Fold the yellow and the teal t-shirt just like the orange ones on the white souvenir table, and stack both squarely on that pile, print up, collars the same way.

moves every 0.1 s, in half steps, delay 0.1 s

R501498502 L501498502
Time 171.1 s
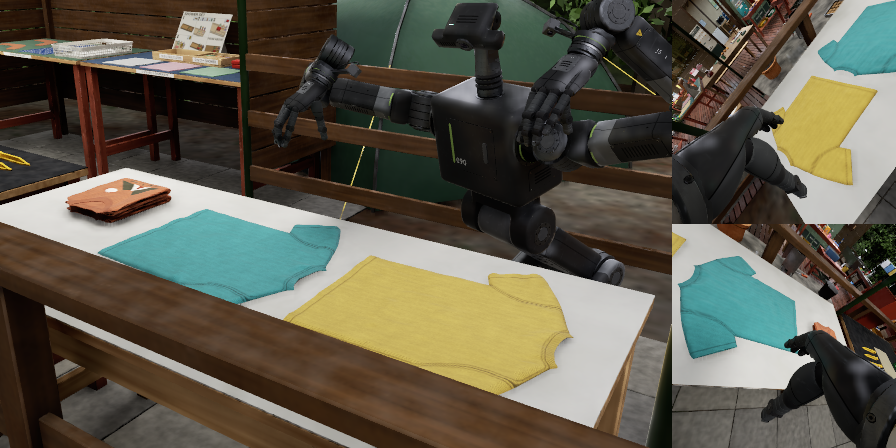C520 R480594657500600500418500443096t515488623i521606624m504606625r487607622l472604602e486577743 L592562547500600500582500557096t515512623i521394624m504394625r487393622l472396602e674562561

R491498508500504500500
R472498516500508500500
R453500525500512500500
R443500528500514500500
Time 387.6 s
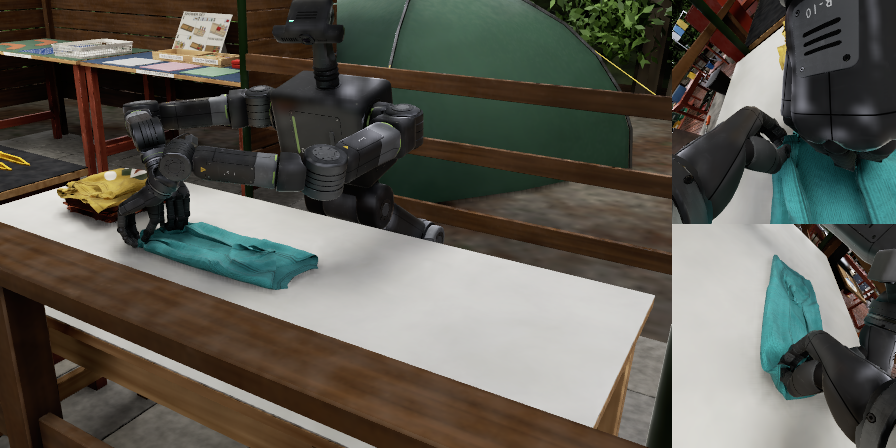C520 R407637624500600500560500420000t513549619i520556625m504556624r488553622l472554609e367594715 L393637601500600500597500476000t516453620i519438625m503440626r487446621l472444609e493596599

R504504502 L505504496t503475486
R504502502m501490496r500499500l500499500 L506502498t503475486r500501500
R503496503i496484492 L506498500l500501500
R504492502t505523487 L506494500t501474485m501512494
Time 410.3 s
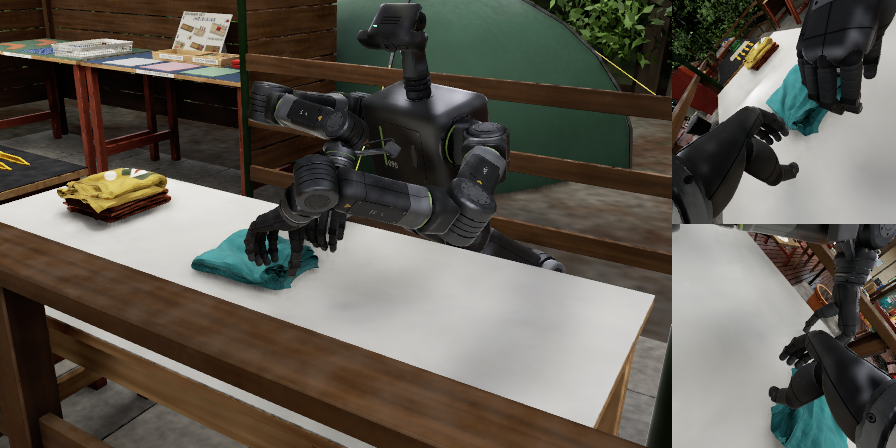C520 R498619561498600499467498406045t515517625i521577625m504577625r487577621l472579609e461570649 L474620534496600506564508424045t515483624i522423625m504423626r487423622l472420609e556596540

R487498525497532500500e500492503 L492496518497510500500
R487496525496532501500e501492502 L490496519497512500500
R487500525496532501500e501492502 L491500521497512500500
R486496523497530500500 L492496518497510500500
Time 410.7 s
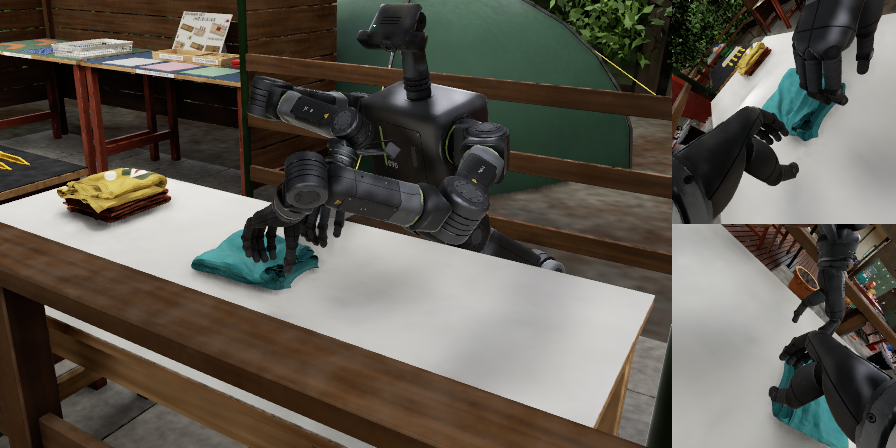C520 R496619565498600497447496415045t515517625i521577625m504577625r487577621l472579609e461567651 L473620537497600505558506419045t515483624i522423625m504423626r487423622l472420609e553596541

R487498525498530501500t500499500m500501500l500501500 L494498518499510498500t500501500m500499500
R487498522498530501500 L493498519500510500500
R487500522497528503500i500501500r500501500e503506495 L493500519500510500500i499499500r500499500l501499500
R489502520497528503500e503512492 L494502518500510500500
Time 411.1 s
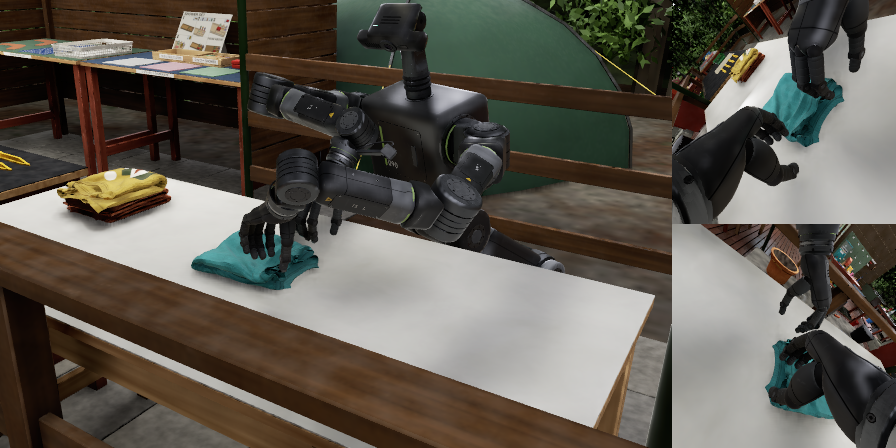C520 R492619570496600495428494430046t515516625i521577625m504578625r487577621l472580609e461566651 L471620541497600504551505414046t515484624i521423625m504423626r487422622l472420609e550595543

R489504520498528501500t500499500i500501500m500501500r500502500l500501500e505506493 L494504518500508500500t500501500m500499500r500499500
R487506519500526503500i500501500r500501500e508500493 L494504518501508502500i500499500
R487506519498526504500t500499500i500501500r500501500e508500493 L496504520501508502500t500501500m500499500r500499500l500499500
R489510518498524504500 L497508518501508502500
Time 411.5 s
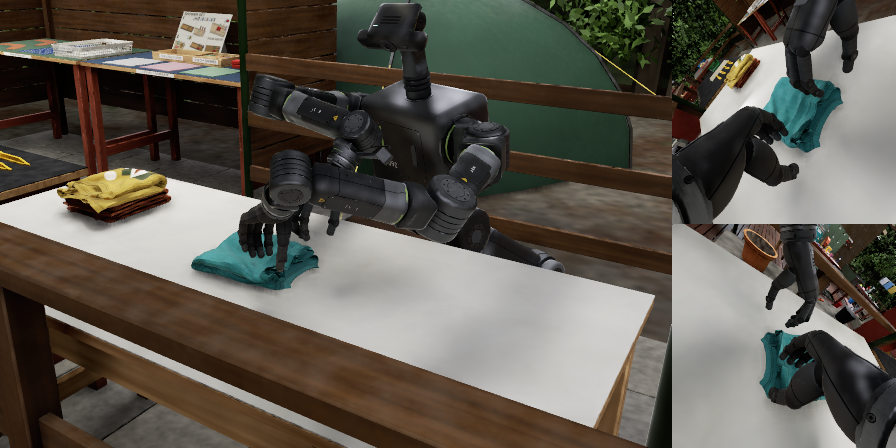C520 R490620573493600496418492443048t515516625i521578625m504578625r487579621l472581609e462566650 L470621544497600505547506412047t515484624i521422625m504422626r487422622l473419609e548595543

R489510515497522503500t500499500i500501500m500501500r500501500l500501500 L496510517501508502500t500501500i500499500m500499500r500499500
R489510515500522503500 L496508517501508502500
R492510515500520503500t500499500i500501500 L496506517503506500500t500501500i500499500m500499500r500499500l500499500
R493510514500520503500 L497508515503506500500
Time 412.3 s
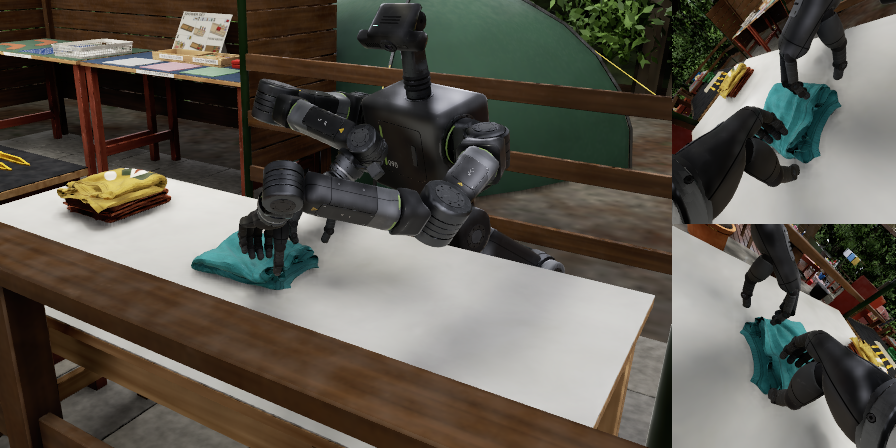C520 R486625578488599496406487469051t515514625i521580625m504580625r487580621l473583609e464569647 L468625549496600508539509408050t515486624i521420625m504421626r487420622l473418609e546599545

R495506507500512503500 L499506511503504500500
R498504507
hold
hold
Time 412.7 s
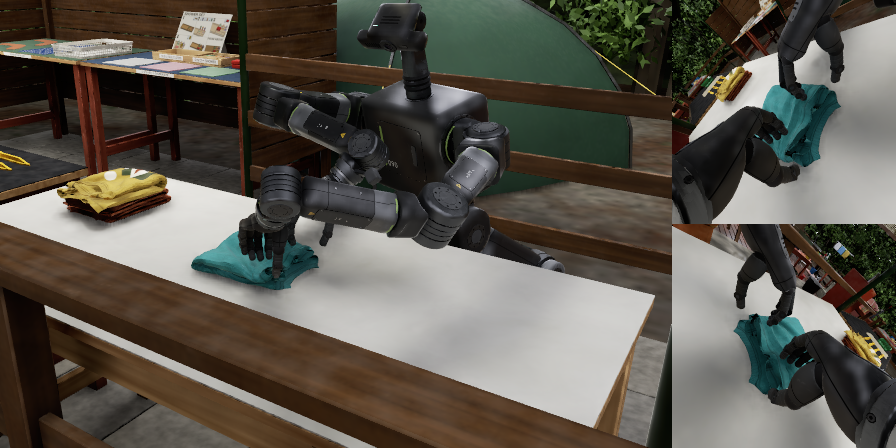C520 R485627579486599497404486475051t515514625i521580625m504580625r487580621l472583609e465570646 L468627550496599510537510407052t515486624i521420625m504420626r487420622l473417609e545600545

hold
R498504501t500497500i500502500m500502500r500502500l500502500 L501504504t500502500i500498500m500498500r500497500l500498500
R498510501500502497500 L500510506
R497516503i500502500 L500516506
R497516503e494522500 L500516506
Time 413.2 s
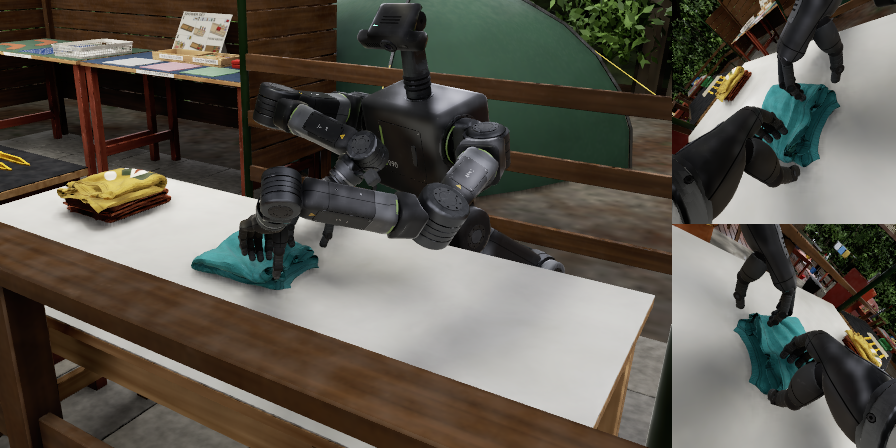C520 R485628578487599497404486475054t515512625i521581625m504582625r487582621l472584609e465571646 L468628551496599510537510408054t515488624i521419625m504418626r487418622l472415609e546600545

R497518503e493530498 L500518506
R498518501e494528500 L500516506
R498516501500500497500e496524498 L500516506
R498510501 L501510504
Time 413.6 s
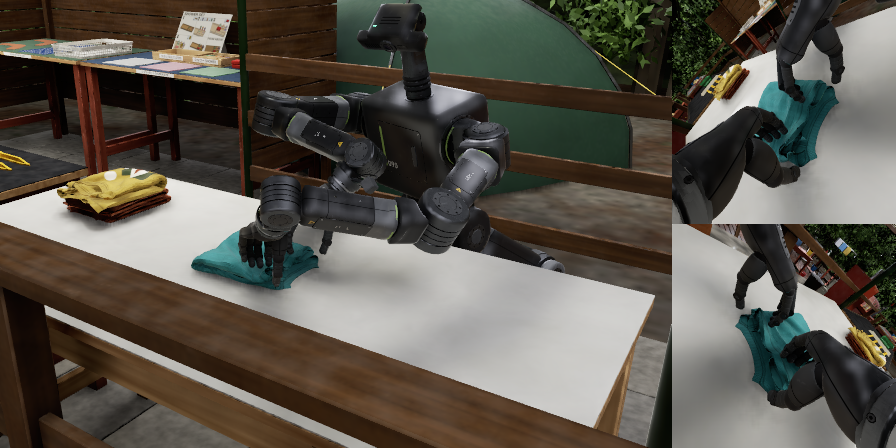C520 R484632578488599497404487475056t515511625i521582625m504582625r487582621l472585609e464576646 L468632551496599510537510408055t515488624i521418625m504418626r487417622l472415609e546603546

R500508503 L501508504
R500500503
hold
hold
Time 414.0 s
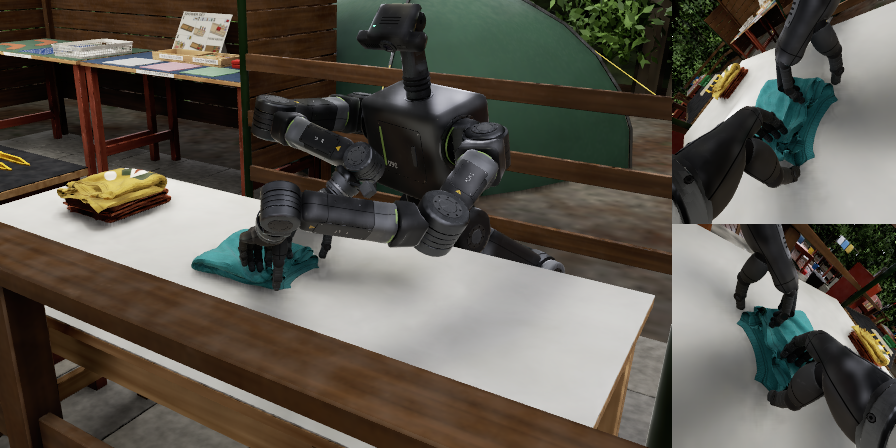C520 R484634578489599497404488476056t515511625i521582625m504582625r487582621l472585609e463578646 L468634552496599510536510407055t515488624i521418625m504418626r487417622l472415609e546604546

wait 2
R500500503 L500500503
R500502503 L500504503
R500506503 L500508503
R500506503 L501508504
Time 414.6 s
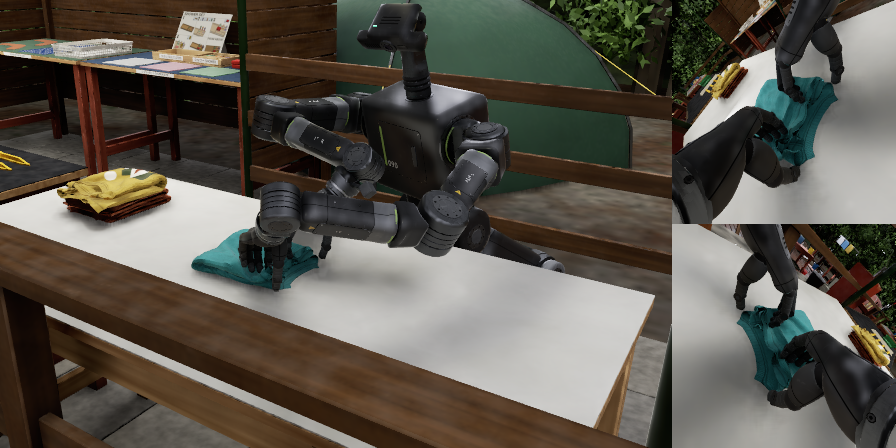C520 R484635578489599497404488476056t515511625i521582625m504582625r487582621l472585609e463578646 L468635552496599510537511407055t515488624i521418625m504418626r487417622l472415609e546604546

R500506503 L501508504
R500504503 L500506503
R498506501 L500506503m501499500
Lr501500500
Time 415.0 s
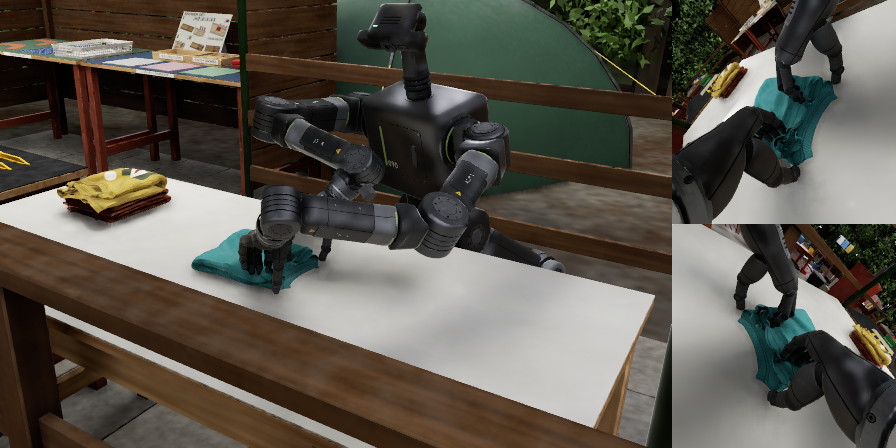C520 R484636579488599497404488476056t515511625i521582625m504582625r487582621l472585609e463579646 L468636552496599510537511408055t515488624i521418625m504418625r487417622l472415609e546605546

R498504501m501501500 L501506502
L501508502i500499500
R500506503
Rm500500501r500499500 Li500500501
R498506501t500501500i500499500m499500500r500496500l500495500 L501508504t500495500i500503500m500501500r500505500l500505500
R497504500500500503500t501514498i499492499m500496499r500495500l500494500 L500508506503500500500t501484499i500508500m500504500r500506500l500506500
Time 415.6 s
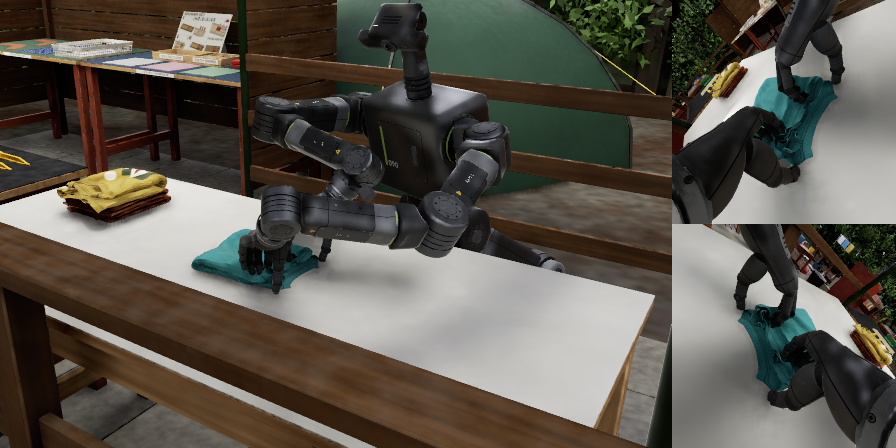C520 R484636578489599497404488476056t515511625i521582625m504582625r487582621l472585609e463579646 L468636552496599510537511408055t515488624i521418626m504418625r488417622l472415609e546605546

R496504501500500506500t502529494i499485498m500492498 Lt502471494i500515498m500507499
R496504501498500507500t504541488i499479496m500488498r500496500l500497500 L500508506503500500500t503461488i500521496m500511498r500505500l500504500
R497502503t503533489i500479496m500487498r500494500l500494500 L500506506503500500500t503469488i499521495m500513498r499507500l500506500
R498502501498500504500t501515495m500489499r500491500l500491500 L502506506503500500500t501487496i499514497m500511499r499509500l500509500
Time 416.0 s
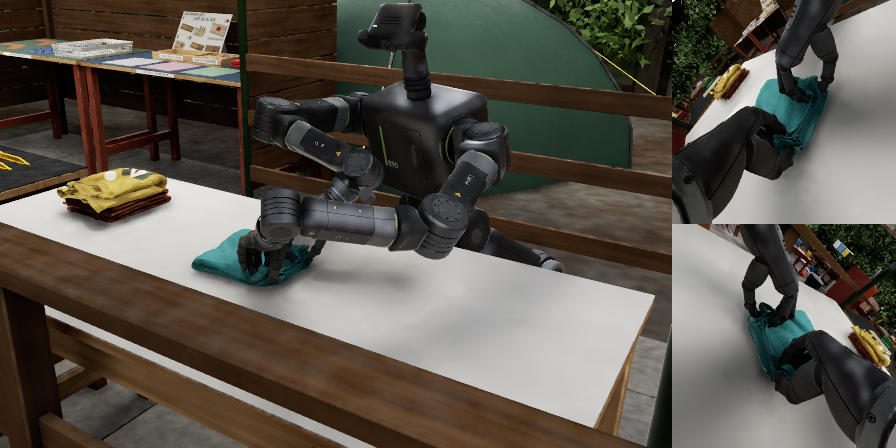C520 R482637578486599496404485476012t517544617i520567623m504573623r487576621l472578609e463579645 L467636553494599512536514408012t517456617i521432624m504426623r488424622l472422609e546606546

R498504501498500504500t499497503i500493499m500493500r500490500l500490500 L503506503503500500500t500503503i500508499m500507501r500509500l500509500
R498504501498500504500t498492505i500496500m500496501r500491500l500491500 L501508502503500500500t499507504i500506500m500504501r500508500l500507500
R496504501500500503500t499490505i500498500m500499501r500495500l501496500 L500508503503500500500t499507504i500504500m500502501r500504500l500503500
R496504501500500503500t499488505i500502502r500499500l501500500 L501508504503500500500t499509503i500501500m500501501r500501500
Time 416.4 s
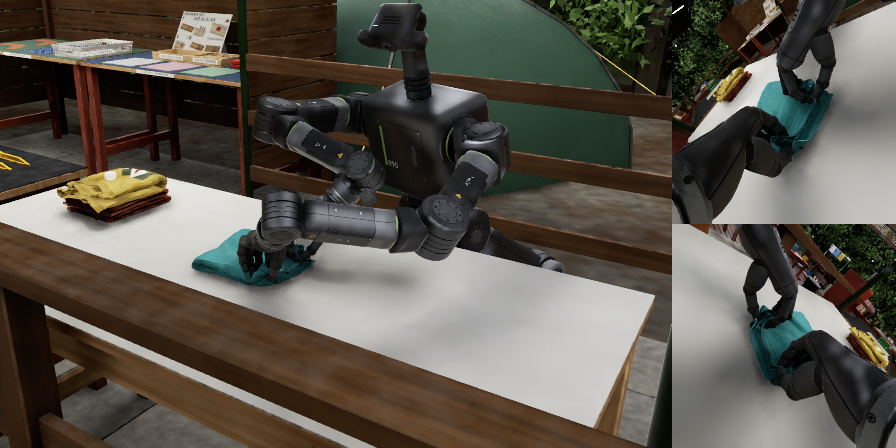C520 R482637578482598495405482476005t516543620i521560623m504564623r487564621l472566609e464579645 L467636554493598516536517408010t516460620i521436624m504434623r487434622l472433610e546607546

R496504501500500503500t499486504i500506502m500503501r500503500l500503500 L501508504503500500500t499512504i500497501m500499502r500499500l500498500
R496506501498500504500t499490503i500507502m500503502r500501500l500501500 L500510503503500500500t499509503m500497502r500501500l500501500
R496506501498500504500t499495502i501505502r500498500l500498500 L500510506503500500500t499506502m500499501r500502500
R496506501500500503500t500502500i500500501m500500501r500496500l500496500 L500510506t500495499i500503499m500501500r500504500l500504500
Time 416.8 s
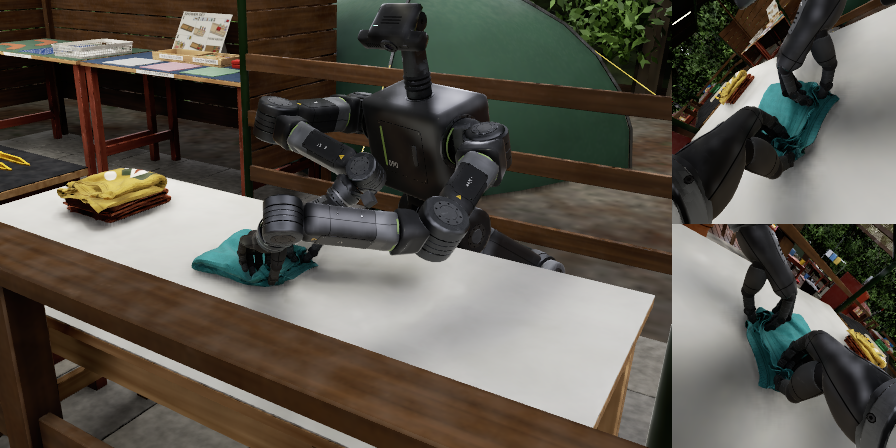C520 R481637578480598494405479476014t516535622i520563624m504566624r487566621l472568609e464579645 L467636554491598518536520409017t516466623i521435625m504434624r487434622l472432610e546607547

R496506501500500503500t501514496i500493499m500497499 L498510507504500499500t501482494i500510497m500504499
R493506501500500506500t503526489i500486496m500493498r500498500l500498500 L498508507t503470487i500517495m500507498
Rt504529485i500484494m500492497r500498500l500498500 L500506506504500499500t503472485i499517494m500507498r500502500
R497504503500500503500t503523487i499485494m500493498r500497500l500497500 L501506504503500500500t503475487m500507499r500502500l500502500
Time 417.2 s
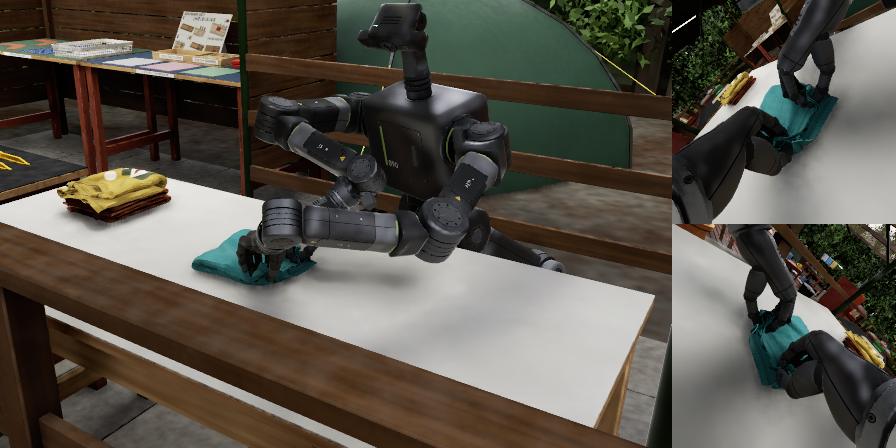C520 R480637577476597494406475476000t516545620i521559624m504562623r487562621l472564609e464579644 L466636555491597521536523409004t516457621i521439624m504437623r487437622l472436610e546608547

Rm500493498 L500508506i499517494r500503500
Rt503523488i499484494r500498500l500498500 Lt504476487m500507499l500502500
R497504503500500500500m501493498r500498500l500498500 Lt504475486i500519493m500507498r500503500l501502500
R497506503t504523487i499483493m501492497r500498500 Lt503474486m500508498l501502500
Rt503524486i499482493r500498500l500498500 Ll500502500
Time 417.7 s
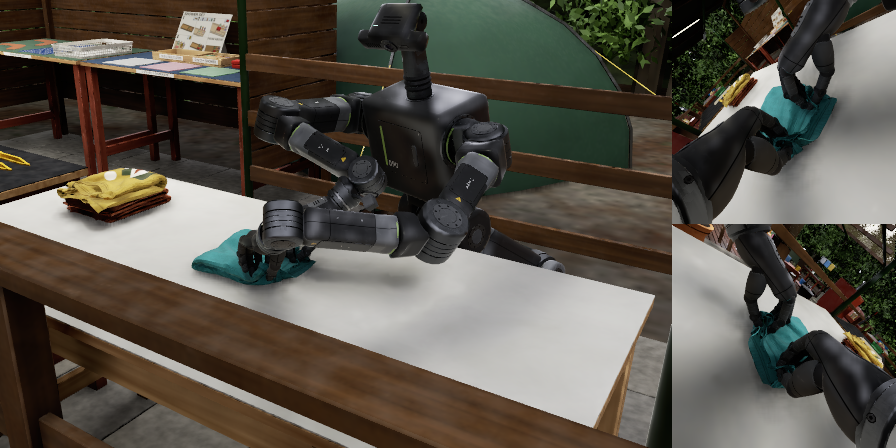C520 R480637577475597493406474476000t516547620i522559624m504561624r487558621l472560609e465579644 L466636556490597522535524410003t516457621i521439624m504439623r487440622l472438610e546609547

Ri499482493 Lr500502499
Rm500492497 Lt503473485i498520492r500503499l500501500
Rm500491497r500499500l500499500 Ll500501500
Ri498482493
Rr500499500
Rt504525486r500499500
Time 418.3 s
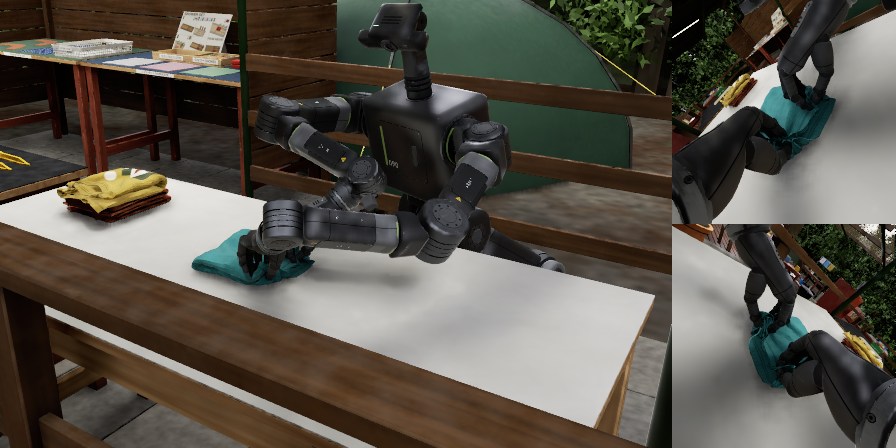C520 R480637577475597493406474477000t516547621i521558625m504559624r487556622l472557609e465579644 L466636556490597522535524410002t515456621i519438625m504440623r487441622l472441609e546609547

Rm501491497l500499500 Lm501508497
Ri498481493r500499500
Ri498481492
Rt504526485r500498500l500499500
Ri499481492m501491496
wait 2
Rm500490496
hold
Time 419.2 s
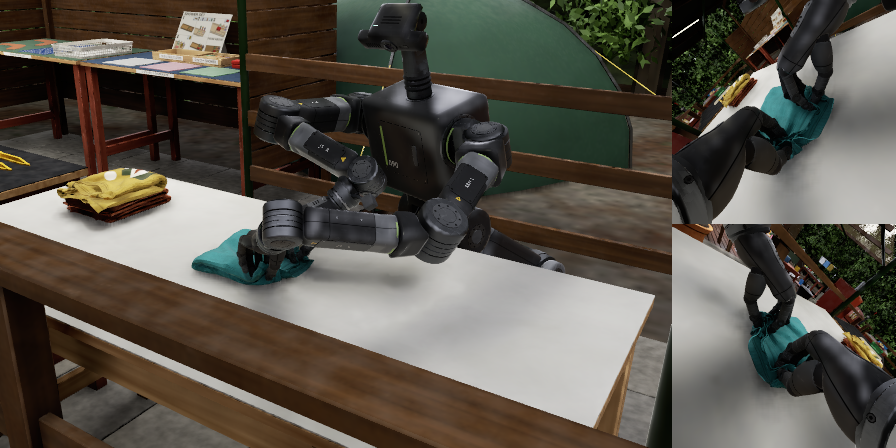C520 R480637577475597493406474477000t515548620i524556625m504559625r487555622l472556609e465579644 L466636556490597522535524410002t516456621i519438625m505440623r487441622l472441609e546609547

hold
Rl500499500
hold
R500504503 L501504502
R500500503502498499500e497508503 L501500502
R500494503e494514502 L500494500
R501486504e494514502 L498488501
R502482506r500499500e497506503 L500484503
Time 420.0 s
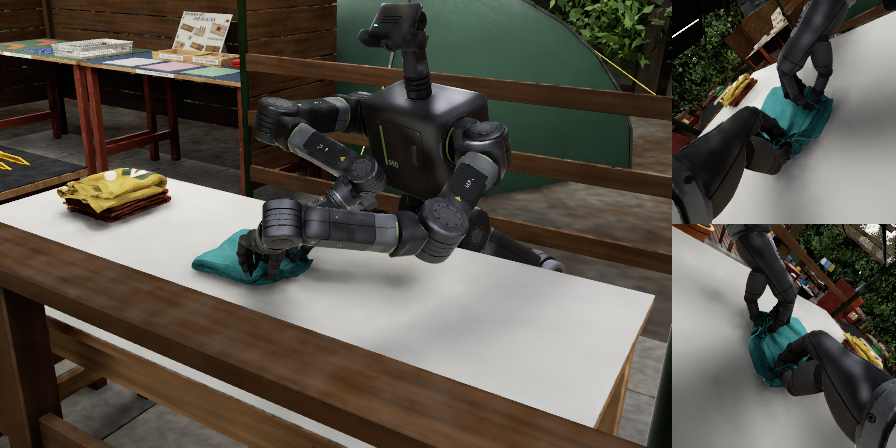C520 R480636577475597493406474476000t515548620i524556625m504559625r487555622l472556609e464580645 L466636556491597522535524410002t515456621i519438625m505440624r487442622l472441609e546608547

R501476507t504525485e498494504 L500476503
R502476506e498490504 L500476503
R501476504e498492501 L500478503502500499500
R500478503 L498478501
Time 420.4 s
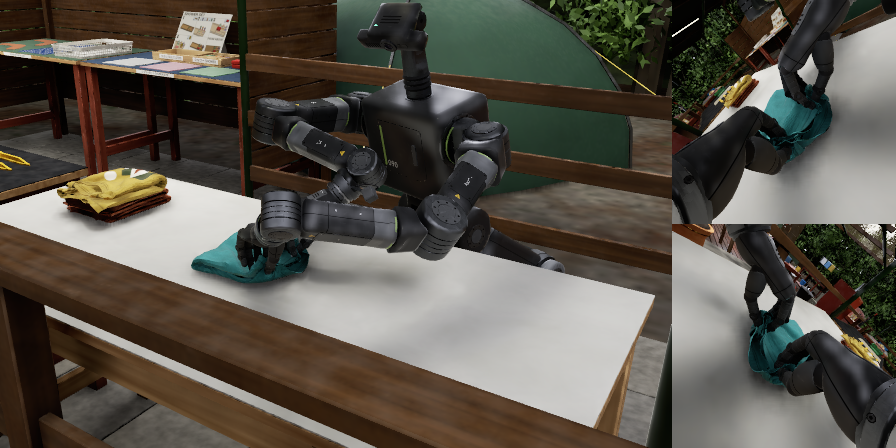C520 R480632578475597493406475476000t515548620i524556625m504559625r487554622l472555609e463579645 L466632556491597522536524410002t515456621i519438624m505440624r487443621l472441609e546606547

R500480506501500502500 L498480501
R501480504 L500480503l500501500
R504482505i495482492 L501484504
R503488503 L500488503
